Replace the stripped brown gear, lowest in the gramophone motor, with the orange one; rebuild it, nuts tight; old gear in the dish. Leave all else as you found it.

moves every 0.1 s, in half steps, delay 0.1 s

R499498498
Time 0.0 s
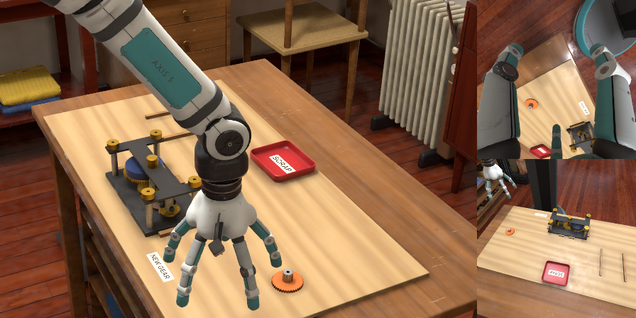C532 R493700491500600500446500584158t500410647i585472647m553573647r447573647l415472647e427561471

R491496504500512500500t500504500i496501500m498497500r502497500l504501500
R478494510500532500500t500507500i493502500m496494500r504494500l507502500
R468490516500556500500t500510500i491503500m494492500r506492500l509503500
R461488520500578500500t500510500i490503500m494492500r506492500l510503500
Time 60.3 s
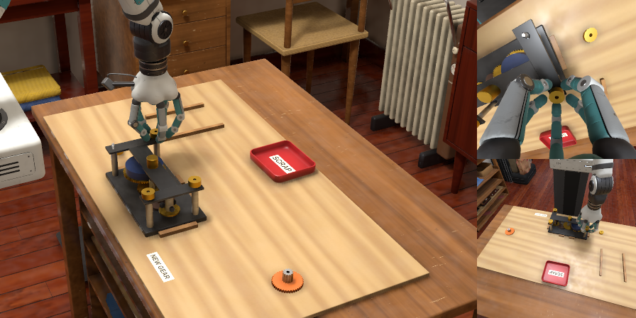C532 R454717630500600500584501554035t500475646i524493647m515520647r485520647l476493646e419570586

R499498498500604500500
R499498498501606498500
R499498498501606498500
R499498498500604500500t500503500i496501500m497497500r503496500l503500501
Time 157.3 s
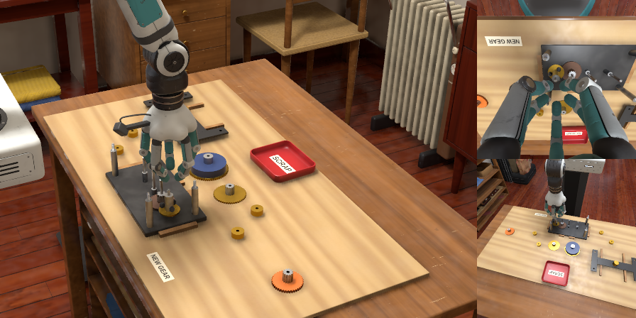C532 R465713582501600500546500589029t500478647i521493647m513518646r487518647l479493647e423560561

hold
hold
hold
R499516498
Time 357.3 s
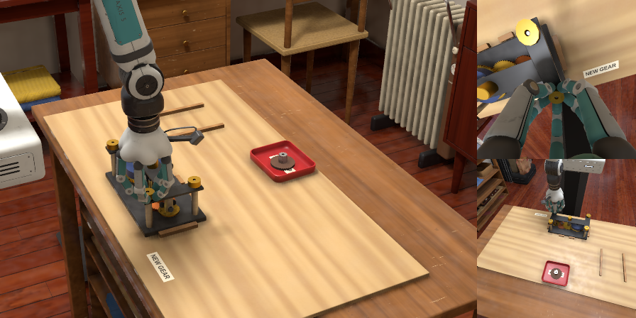C532 R455718572500600501423501437020t500483647i516493647m512513646r490516647l482496646e423560557

R499498498i483513488m485488489r508482489l517499491
hold
Ri484514488m483489489l517497491
R497498497499498502500t500508496i489507493m490492494r505489494l510499495
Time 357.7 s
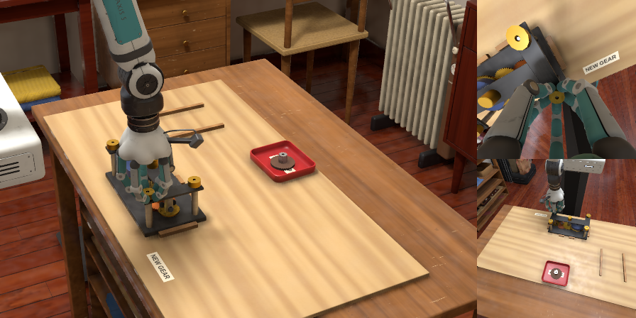C532 R455718572501600500418501443020t500483647i516492647m513513646r490515647l483497646e423560558

R497496497499494502500t500501499i498501499m498499499r501498499l502500499
R499496498500492500500t500499500i500499500m501500500r500501500l499500500
Ri501500500m501501500
R499498498502498501500t500500499r500501500
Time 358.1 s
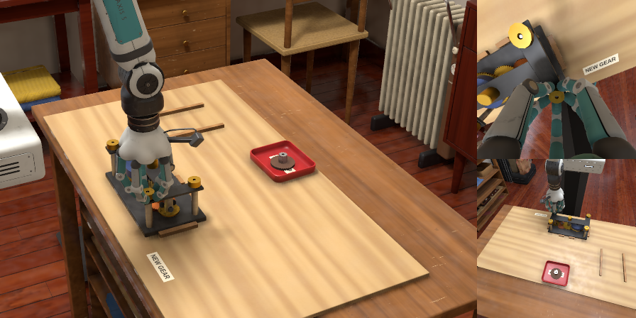C532 R455718572500600500420500440023t500481647i518491647m514514647r489516647l481496646e423560558

R499498498t500500499i501500499m500501499r500501499l499500499
R499498498500500500500t500497499i503500499m502503499r498503499l496499499
Rt500492499i508499499m503507500r496505499l491496500
Rt500491499i507500500r496505500l493496501
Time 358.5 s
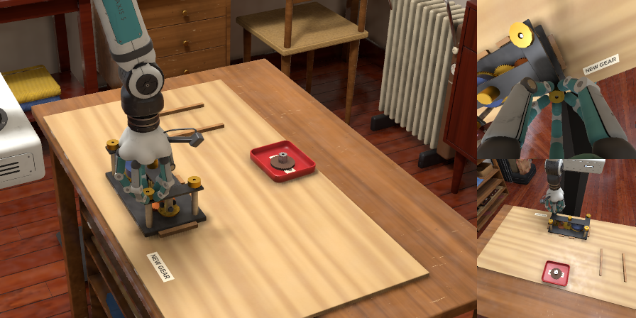C532 R455718572500600500420500439027t500479647i520491646m515516646r488518646l479496645e423559558

Rt500495500m501505500l496496501
R501492498i502501500m499502500
R499480498
R499464498t500497500i504499500m502504500r497503500l497498500
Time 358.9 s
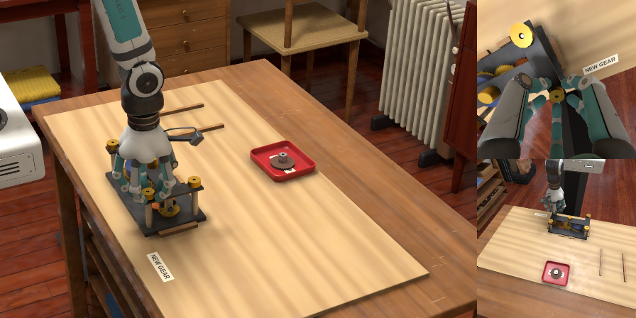C532 R455717572500600500420500439039t500472646i526491646m516521646r484522646l474492646e422559557

R499450498t500493500i507498500m504506500r495506500l493498500
R499436498t500490500i510497500m506509500r494508500l490497500
R501418498t500489500i511497500m507510500r493509500l489496500
R501410498t500491500i510497500m506508500r494508500l490497500
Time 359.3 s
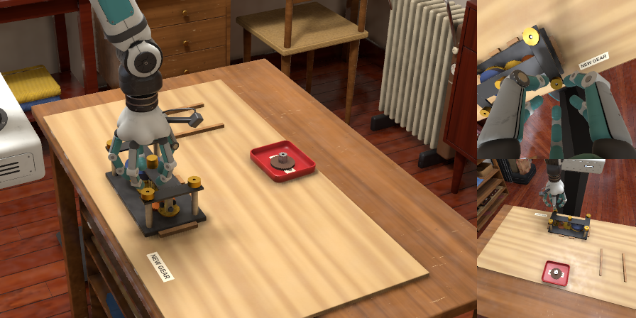C532 R455705572500600500420500439054t500464646i533489646m520528646r480528646l467489646e412554553

R499414498
R499432498
R501456498
R500478500
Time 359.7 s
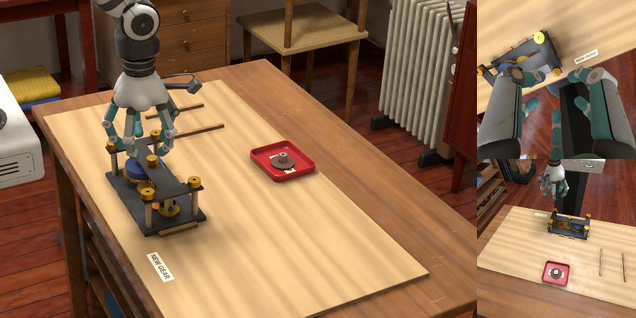C532 R455688572500600500420501439069t500457646i541487646m525534646r475535646l459487646e395549545

hold
hold
hold
hold
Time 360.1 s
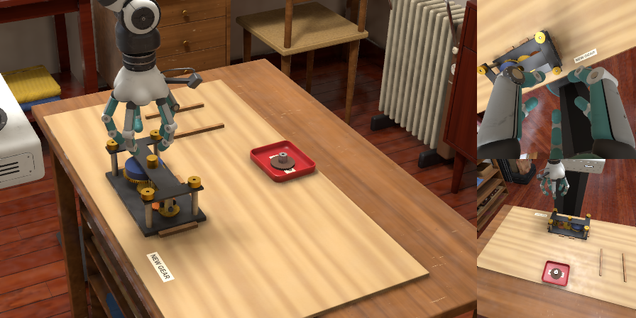C532 R455687572500600500420500439070t500457646i541487646m525534646r475535646l459487646e392549545

hold
hold
hold
hold
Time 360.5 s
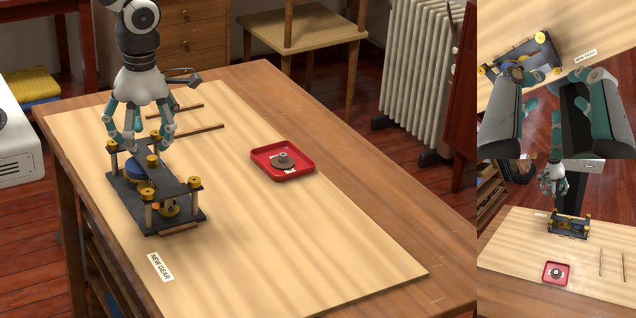C532 R455687572500600500420500439070t500457646i541487646m525534646r475535646l459487646e392549545

hold
hold
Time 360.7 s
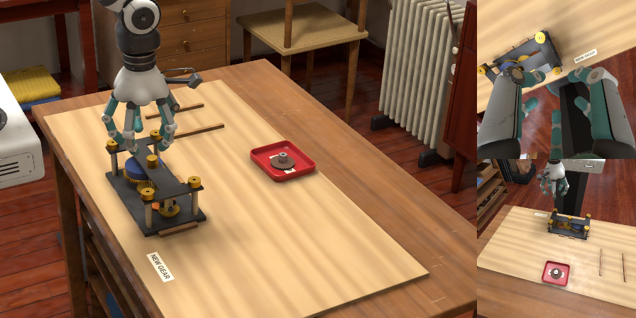C532 R455687572500600500420500439070t500457646i541487646m525534646r475535646l459487646e392549545

hold
hold
R501498498
done
